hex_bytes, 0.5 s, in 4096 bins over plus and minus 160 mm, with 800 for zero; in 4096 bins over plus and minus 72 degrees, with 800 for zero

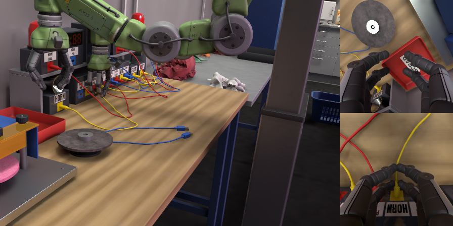R -234 420 1409, 0 100 0, -36 0 -93, 0, tips 19 -4 147, 18 7 148, -18 9 148, -18 -9 147. L -293 280 988, 0 100 0, -87 0 -48, 27, tips 19 22 147, 18 -21 146, -18 -21 146, -18 21 146. Base. Camera 461, 3 32 95, 100 -9 0

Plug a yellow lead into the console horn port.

8787FD82B800800800E378016E183080094D8488009228338006F183477E5D98C4802800838C87800800800800800800800800800800800800805800801
